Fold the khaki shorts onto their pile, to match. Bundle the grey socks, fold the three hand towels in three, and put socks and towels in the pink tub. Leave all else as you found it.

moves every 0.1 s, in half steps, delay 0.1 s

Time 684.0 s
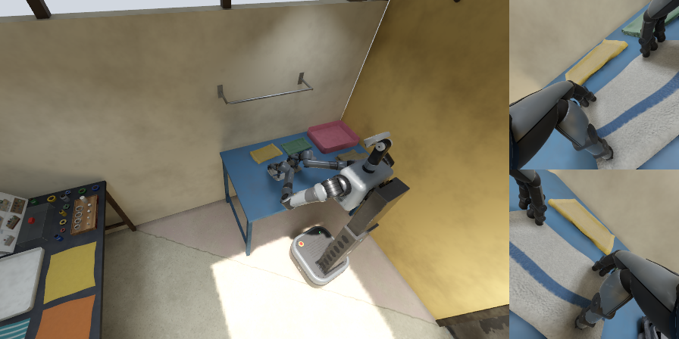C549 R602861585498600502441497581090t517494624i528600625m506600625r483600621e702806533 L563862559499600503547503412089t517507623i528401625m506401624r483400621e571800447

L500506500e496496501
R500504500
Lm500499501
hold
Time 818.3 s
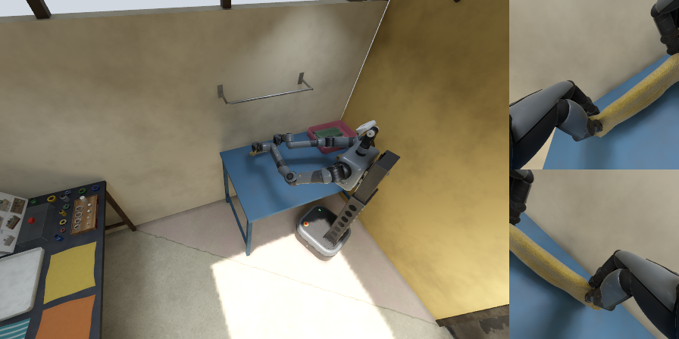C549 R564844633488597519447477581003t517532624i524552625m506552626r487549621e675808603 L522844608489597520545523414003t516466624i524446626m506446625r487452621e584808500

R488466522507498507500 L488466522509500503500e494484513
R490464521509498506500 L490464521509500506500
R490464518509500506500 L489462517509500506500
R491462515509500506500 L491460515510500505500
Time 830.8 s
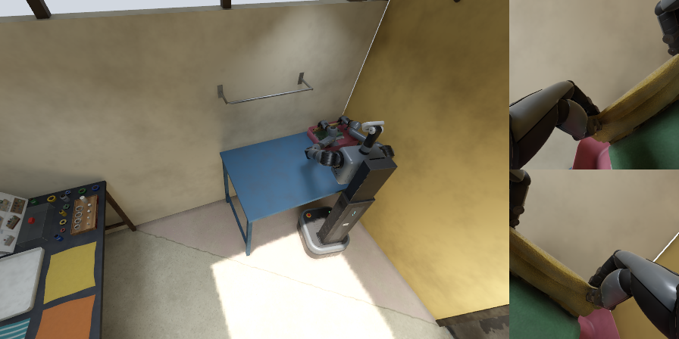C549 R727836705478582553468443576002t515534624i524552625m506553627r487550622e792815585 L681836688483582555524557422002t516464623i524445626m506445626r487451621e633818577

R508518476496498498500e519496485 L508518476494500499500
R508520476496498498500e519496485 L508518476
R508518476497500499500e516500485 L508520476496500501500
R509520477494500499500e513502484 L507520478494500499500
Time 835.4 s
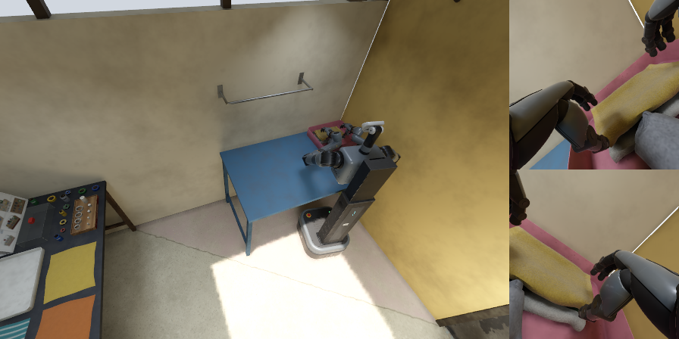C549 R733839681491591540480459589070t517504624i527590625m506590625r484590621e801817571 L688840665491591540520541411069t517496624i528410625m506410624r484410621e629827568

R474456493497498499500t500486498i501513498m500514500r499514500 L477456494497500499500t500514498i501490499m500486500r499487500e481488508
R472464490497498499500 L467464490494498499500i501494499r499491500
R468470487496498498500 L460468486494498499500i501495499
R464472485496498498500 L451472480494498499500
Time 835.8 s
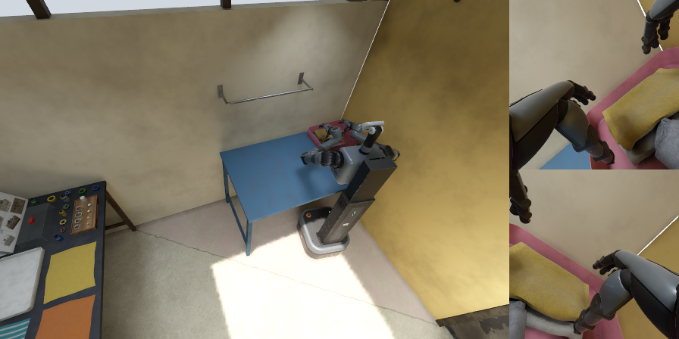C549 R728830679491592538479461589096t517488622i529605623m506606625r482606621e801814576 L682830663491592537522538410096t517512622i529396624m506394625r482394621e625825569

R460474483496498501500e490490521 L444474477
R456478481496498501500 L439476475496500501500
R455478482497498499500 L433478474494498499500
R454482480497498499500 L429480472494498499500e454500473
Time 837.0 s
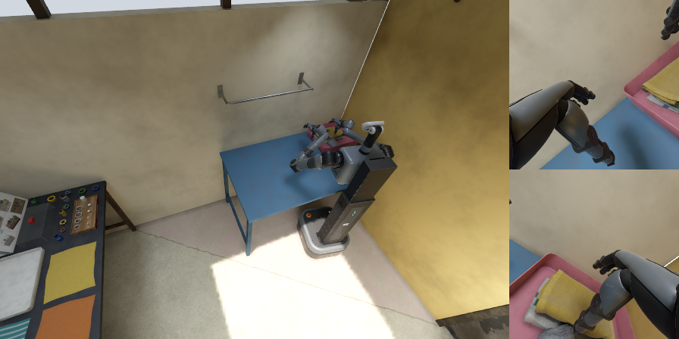C549 R698819665491595530473468591096t517487622i529606623m506606625r482607621e786814590 L640819645493596527525528407096t517513622i529394623m506393624r482393621e601826549

R452492474 L444492472494496499500
R453492471497498499500e468496521 L443492471
R450492471496496498500 L442494469497498499500
R449494469494496499500 L443494468494498499500
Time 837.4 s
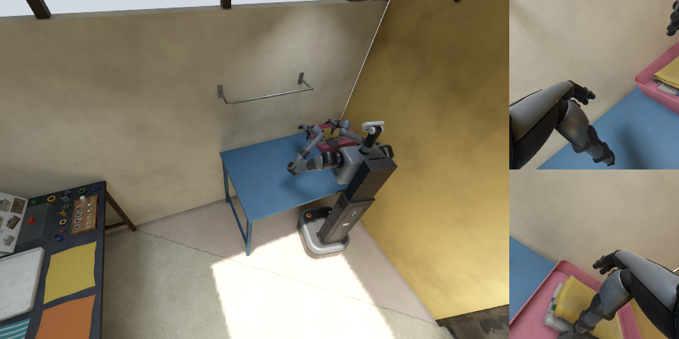C549 R687818659492596528471471591096t517487622i529606623m506606625r482607621e778814595 L627818638493597524527525407096t517513622i529394623m506393624r482393621e595825541

R449494469494498499500 L443494468494498499500
R450494468496498498500 L443494468496496501500
R449494466497496499500 L443494468497496499500
R448496464496496501500 L442496466496498498500
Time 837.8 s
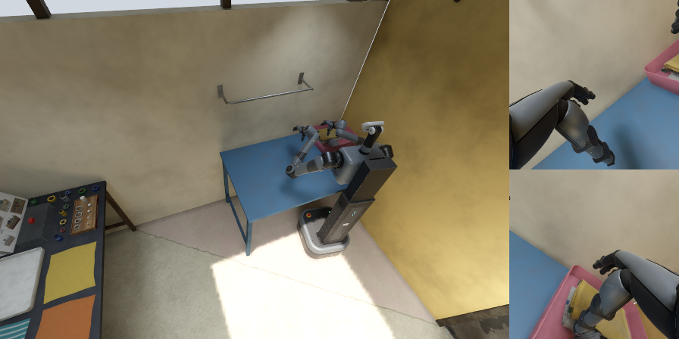C549 R676816652492597524469475592096t517487622i529606623m506606625r482607621e769814598 L615816631494598521529522407096t517513622i529394623m506393624r482393621e591825532

R447496463494498499500 L444496465494498499500
R445496464496498498500 L444496465
R445496464497496499500e454490511 L443496463496496501500
R446496461494496499500 L444496462494496499500
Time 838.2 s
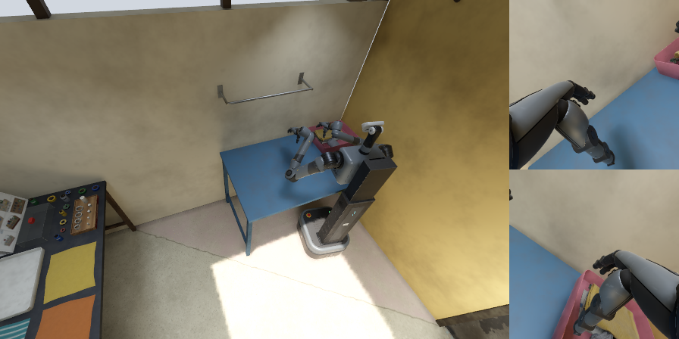C549 R664815644493598521467478592096t517487622i529606623m506606625r482607621e759814601 L602816623494598518531519407096t517513622i529394623m506393624r482393621e589824522

R445498459 L444496462
R444498458497498499500 L444500462496498498500
R445498459496496498500 L445500464494498499500
R455498467 L455500472496498501500
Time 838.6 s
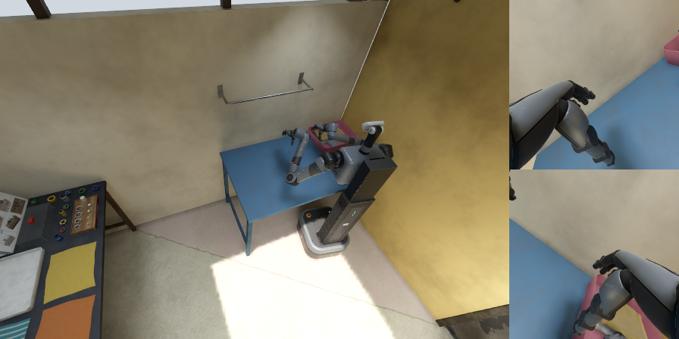C549 R652815634493598518464481591096t517487622i529606623m506606625r482607621e748812602 L590815614496599515533515407096t517513622i529394623m506393624r482393621e589824513

R469500477497498499500 L470500479
R484500487 L485498488
R497500495498500501500
hold
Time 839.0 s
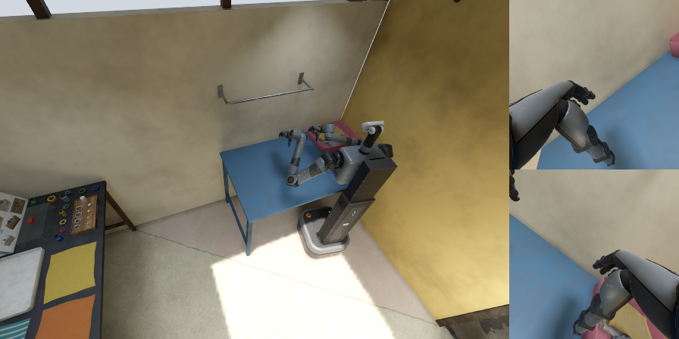C549 R646815630494598516463483591096t517487622i529606623m506606625r482607621e741811602 L584815610495599514533514407096t517513622i529394623m506393624r482393621e590824509

hold
hold
L500500500
hold
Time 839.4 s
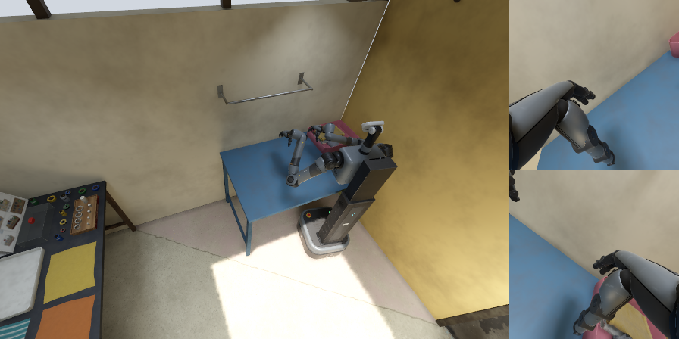C549 R646815630494598516463483591096t517487622i529606623m506606625r482607621e741811602 L584815610495599513533514407096t517513622i529394623m506393624r482393621e589824509

hold
hold
hold
hold
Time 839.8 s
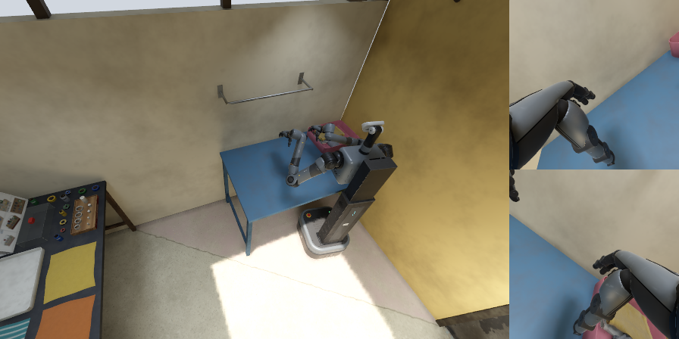C549 R646815630493598516463483591096t517487622i529606623m506606625r482607621e741811602 L584815610495599513533514407096t517513622i529394623m506393624r482393621e589824509

done
